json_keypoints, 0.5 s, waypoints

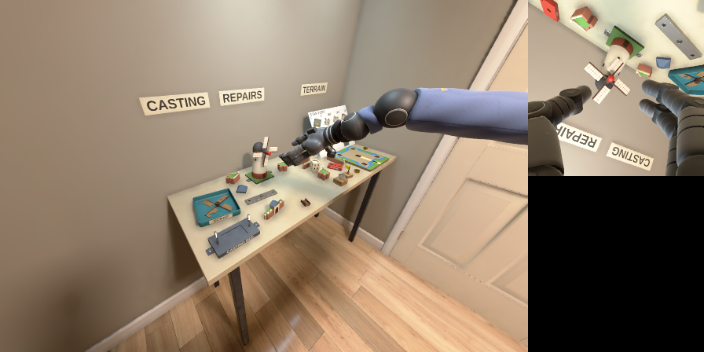R 799 -123 225, 64 55 -54, -77 52 -37, 70, tips 0 -47 176, 15 45 178, -15 46 178. Base. Head -1 31. Camera 145 -7 508, 85 -1 -53, -1 -100 0
{"arm": {"points": [722.9, -189.7, 289.0, 833.7, -146.7, 241.1, 764.8, -99.8, 207.9], "thumb": [0.0, -46.6, 176.4], "index": [15.2, 45.3, 177.8], "middle": [-15.2, 46.0, 178.1]}, "base": [0.0, 0.0, 0.000], "head": [-0.014, 0.549]}

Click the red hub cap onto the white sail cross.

{"done": true}
